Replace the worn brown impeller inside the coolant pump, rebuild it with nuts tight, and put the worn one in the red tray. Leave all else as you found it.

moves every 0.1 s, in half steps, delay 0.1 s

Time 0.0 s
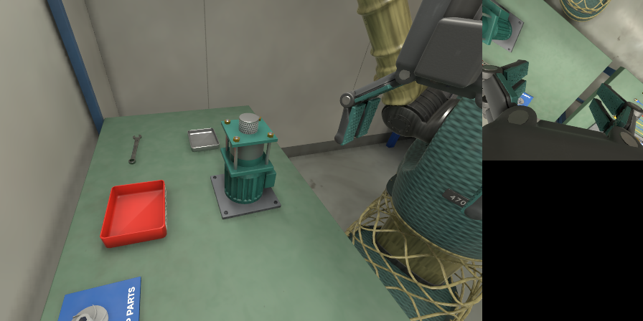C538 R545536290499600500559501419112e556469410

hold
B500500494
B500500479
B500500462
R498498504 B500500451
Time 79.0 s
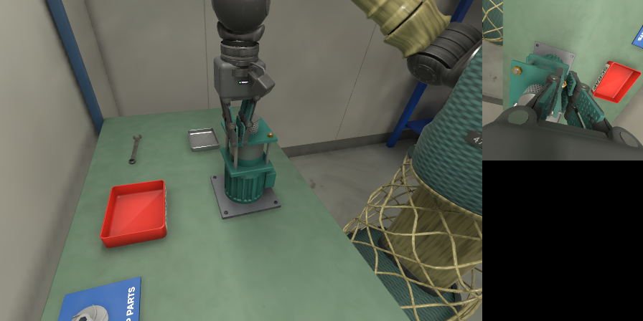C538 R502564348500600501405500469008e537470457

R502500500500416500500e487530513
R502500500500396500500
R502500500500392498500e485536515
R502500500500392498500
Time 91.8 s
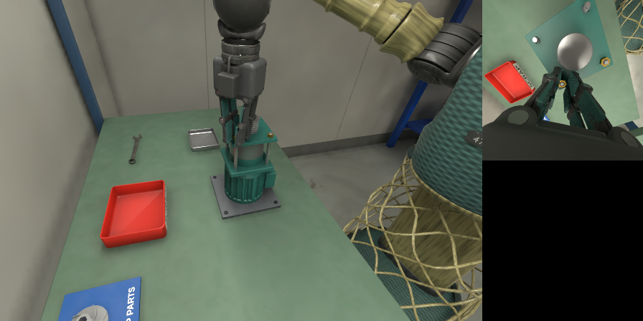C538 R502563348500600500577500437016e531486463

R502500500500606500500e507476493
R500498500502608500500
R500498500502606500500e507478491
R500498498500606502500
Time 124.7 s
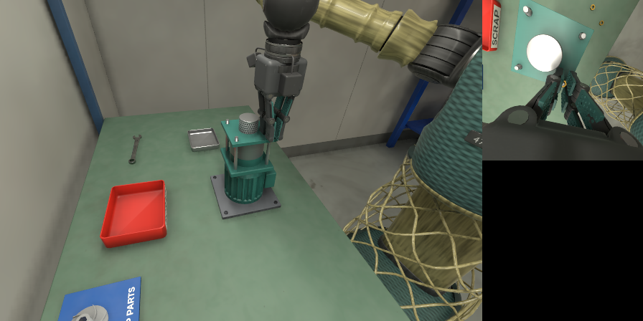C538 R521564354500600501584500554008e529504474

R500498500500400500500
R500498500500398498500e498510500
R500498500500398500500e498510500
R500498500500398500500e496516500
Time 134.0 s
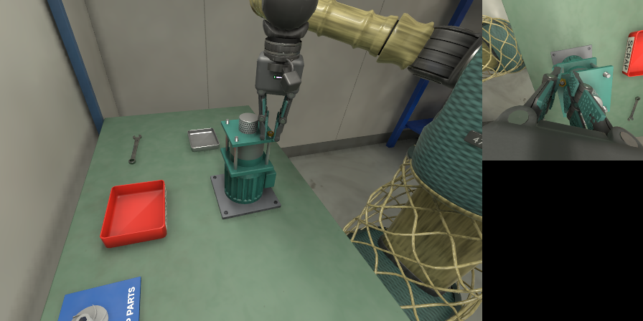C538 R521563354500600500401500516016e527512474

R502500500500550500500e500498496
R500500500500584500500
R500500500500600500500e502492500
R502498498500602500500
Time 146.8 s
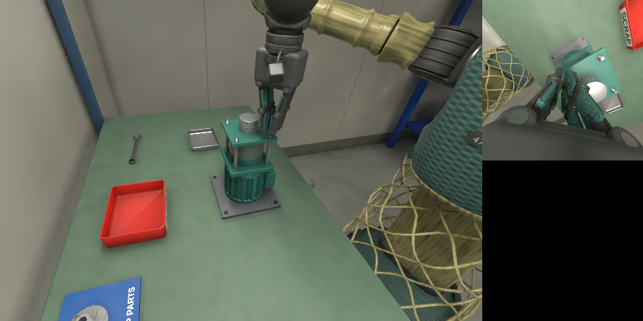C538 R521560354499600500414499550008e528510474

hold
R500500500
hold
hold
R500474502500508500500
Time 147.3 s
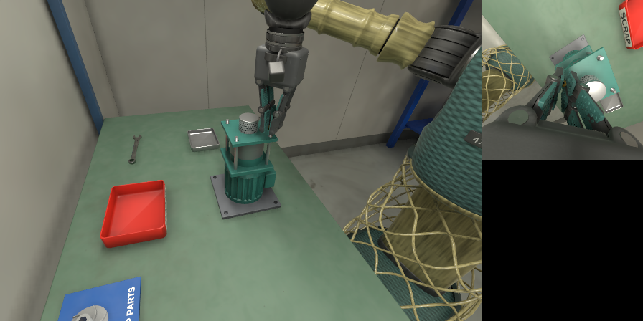C538 R521560354500600500414499550008e528510474

R499450510500516500500
R493446535500524500500
R483460562502530500500e528500552
R476480590500532500500e540522575
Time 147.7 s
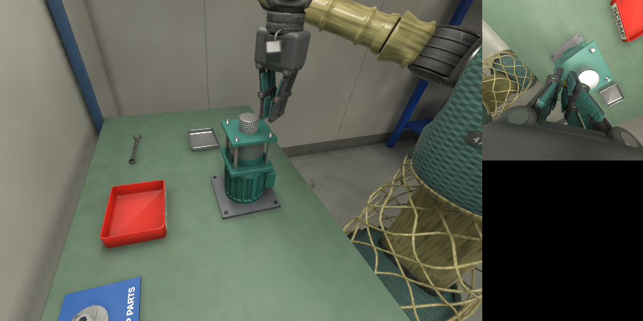C538 R519551359499600501421499562008e532507480

R469498609500532500500
R469514613500532500500
R473524607502532500500
R474538599502532500500
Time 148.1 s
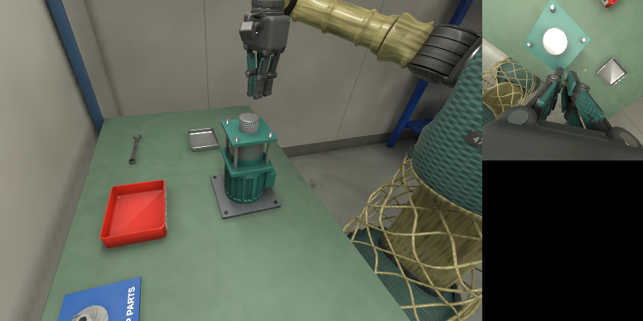C538 R513551382500600500439500579008e544514499

R476550590502530500500
R479564582502532500500e549548558
R482574572502532500500
R483588562500532502500
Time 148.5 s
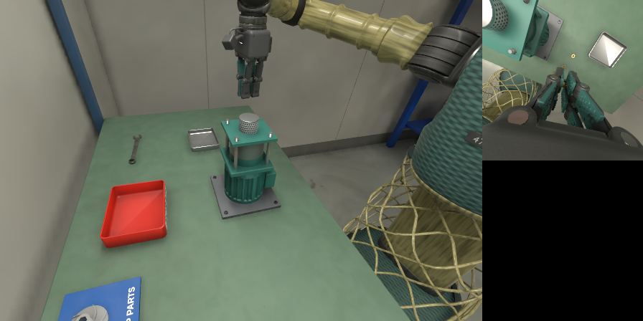C538 R508563401500600501459500591008e555524512

R486596549500532502500
R491606539500532502500
R492614529500532500500
R496614518500532500500
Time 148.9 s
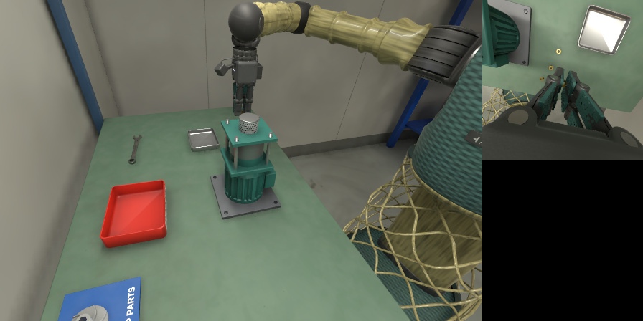C538 R505585411500600501482500598008e562530518

R497612512500530502500
R500596504500524502500
R502580500500516502500
R502558500500508502500
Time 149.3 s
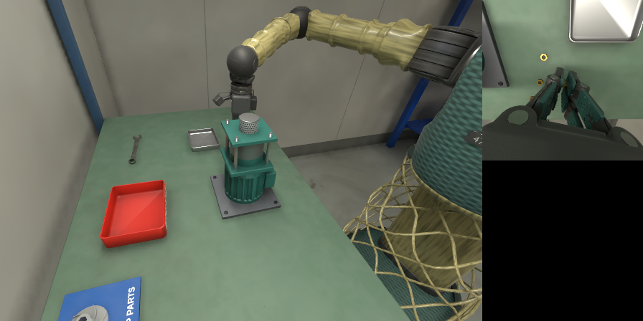C538 R504608414500600501502499600008e561533518

R500536500e496510498
R500516500e498508498
R500504498500500500500e498506502
R502500498
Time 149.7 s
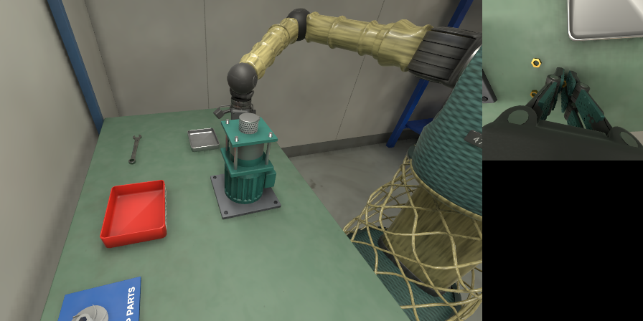C538 R504615414500600501504499600008e561534518

hold
R502500500500500500540
R500500500500500500540
R500500498500500500540
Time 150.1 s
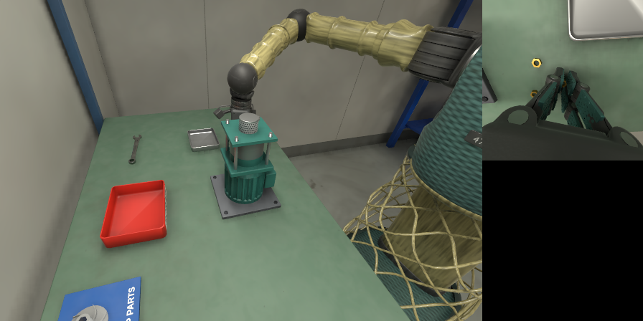C538 R505615414500600501504499600021e561534518

R500502498500500500531
hold
hold
R502494498
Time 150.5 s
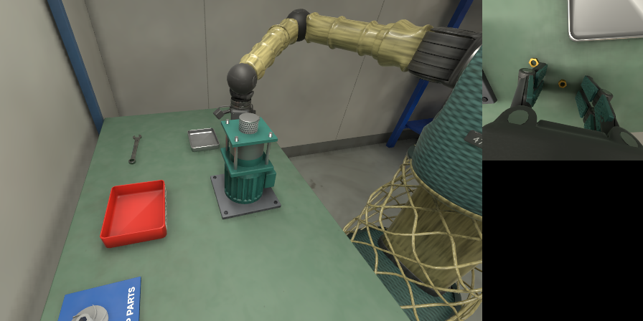C538 R504615414500600501504499600064e561534518

R502474498500504500500
R500446498500510500500
R500416498500522500500
R501396494500532500500
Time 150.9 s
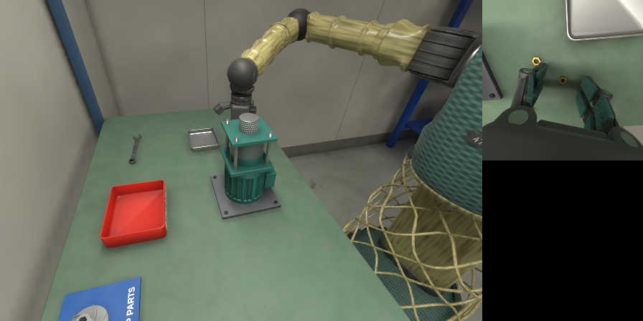C538 R504607414500600500510500600064e562533518

R501384486500536500500
R502382478500536500500
R503384470502538498500
R503386462502538498500
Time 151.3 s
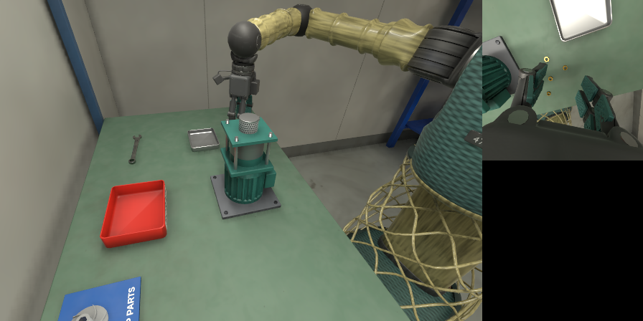C538 R505583411499600500536500593064e560528517

R504394451500536500500e461470463
R505404441500536500500
R506420429500538500500
R505432419502536500500
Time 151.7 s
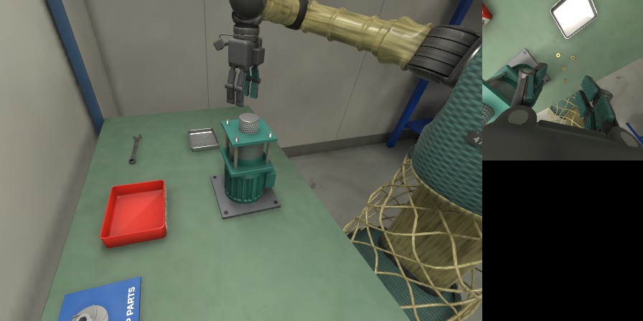C538 R505561400500600500560500580064e551520508

R508446409502536500500
R508458401500536500500e441460423
R509474397498536500500e443468419
R509488397498536500500
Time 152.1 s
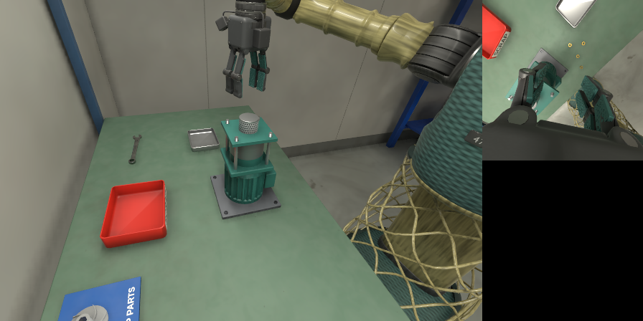C538 R507550380500600501580500561064e539511492

R508502407500538500500
R507514421500536500500
R506536451498530500500
R502552478498522500500e489516489
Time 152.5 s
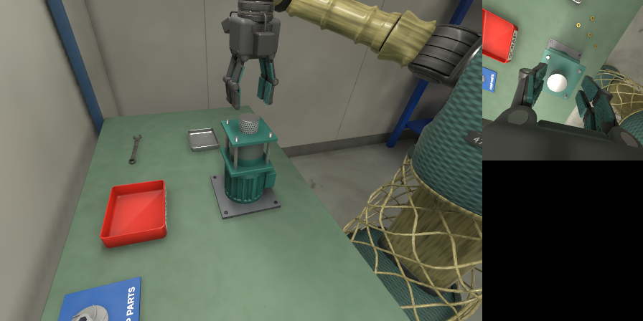C538 R508552361500600501593500537064e531506478

R502552496e494524499
R500540498e496520500
R502522498
hold
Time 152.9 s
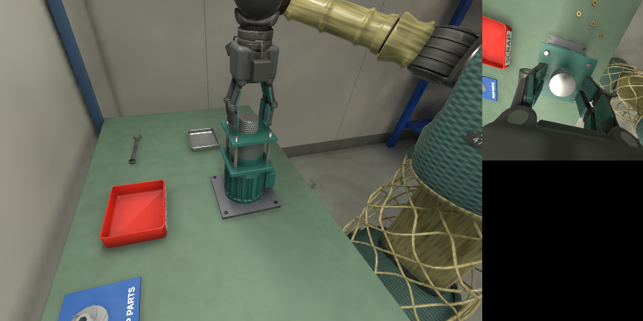C538 R509562360500600501595500531064e530510478

hold
R500498500
hold
hold
R500500500500500500460
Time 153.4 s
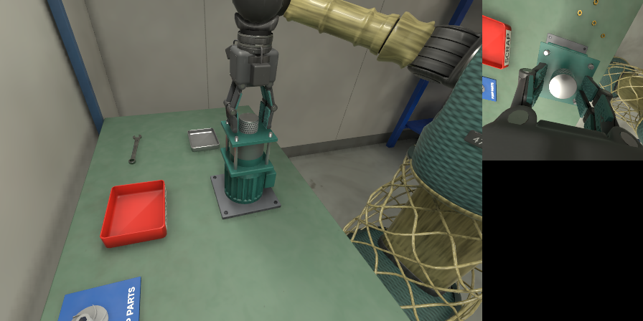C538 R509562360500600501595500531064e530510478

R500500500500500500460
R502500500500500500460
hold
hold
R500498498500500500460
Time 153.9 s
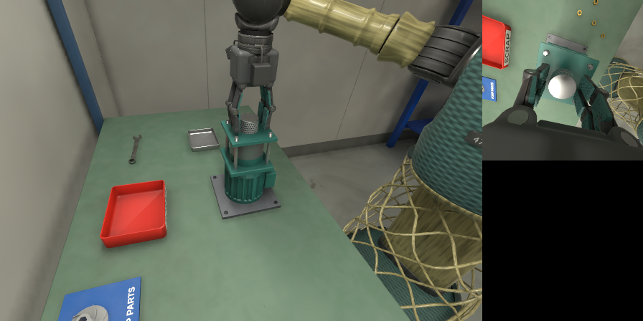C538 R509562360500600501595500531041e530510478

R500498498500500500490
R500498498500500500490
R502498500500500500490
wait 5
R500480498
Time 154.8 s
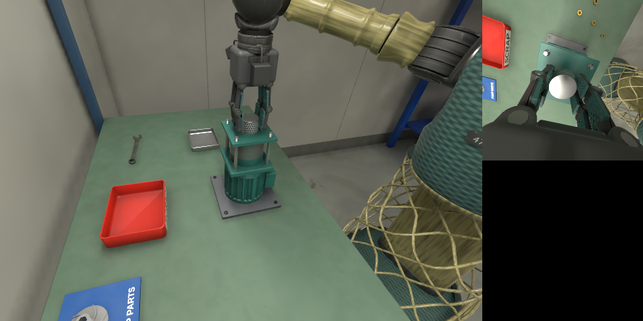C538 R509562360500600501595500531041e530510478

R500460498
R503444494
R513440483
R528452453e485474459
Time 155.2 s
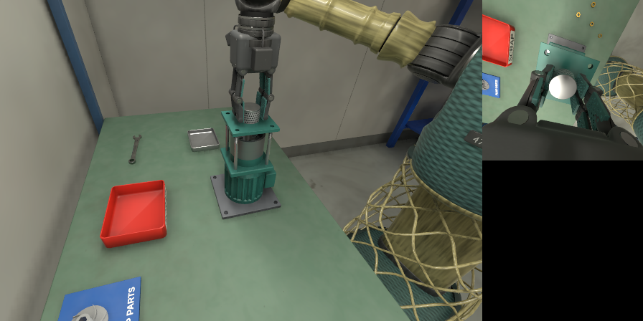C538 R509552359500600500595500531041e531505477

R544470422e472474432
R556486399e467472413
R561494390e468470402
R562506396e472476404
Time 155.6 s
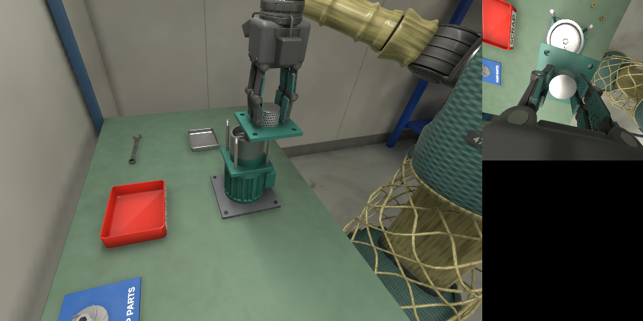C538 R520549339500600501595500531041e524499459

R554518407e476484412
R546538422e477502424
R538560433e478514430
R533586443e479528440
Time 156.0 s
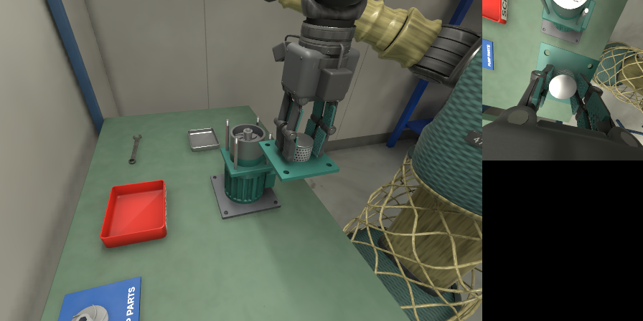C538 R530557321500600501595500531041e519498441

R526606454e480540448
R519618466e481550459
R512624479e483554467
R507624489e484562481
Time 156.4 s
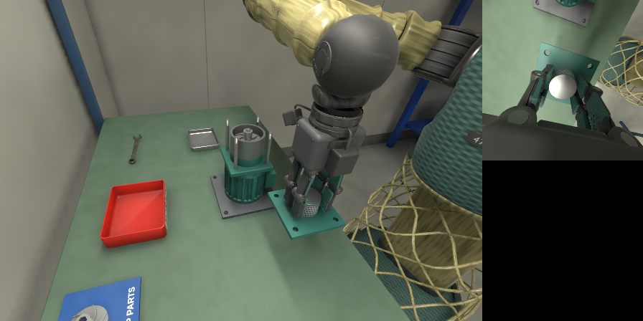C538 R535582313500600501595500531041e515508431

R504618496e487564487
R502604500e491552489
R500586500e493540493
R500562502e496532494
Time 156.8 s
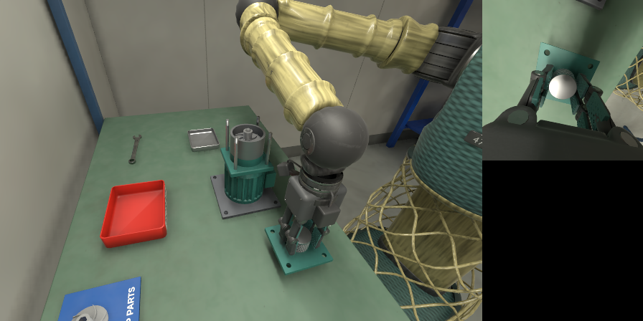C538 R536605313500600501595500531041e512520427

R500540502
R500520502
hold
hold
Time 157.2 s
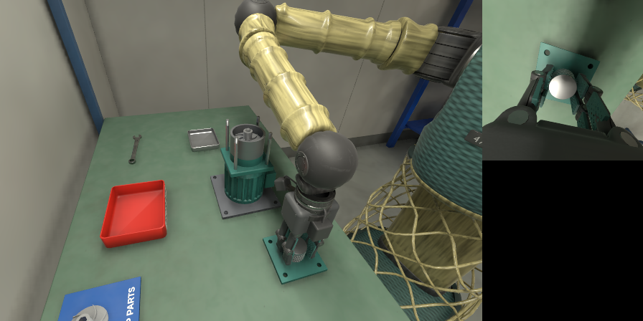C538 R536610313500600501595500531041e512522427

R500502500500502500523
hold
hold
hold
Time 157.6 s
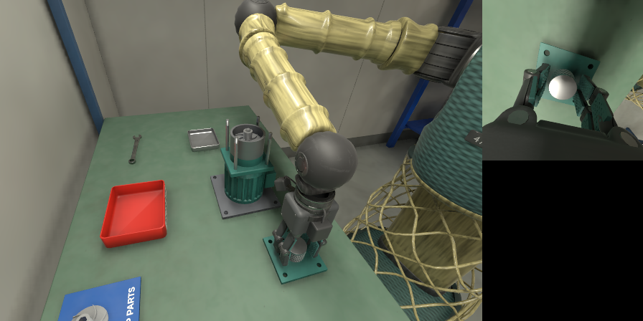C538 R536610313500600501595500530064e512523427

hold
hold
R500484500
R500458500
R500424502e505466514
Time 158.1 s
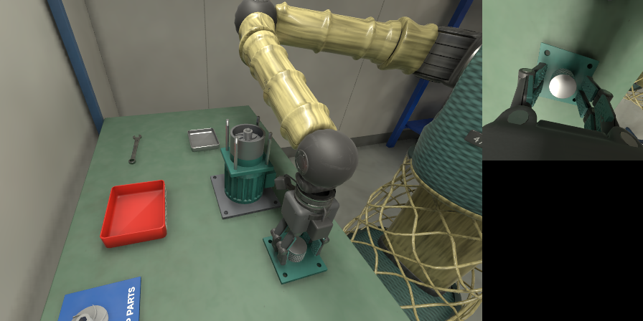C538 R536607313500600500595500530064e512520427

R498396504e509452515
R495382508e512444523
R491376517e515442531
R486378527e517446539
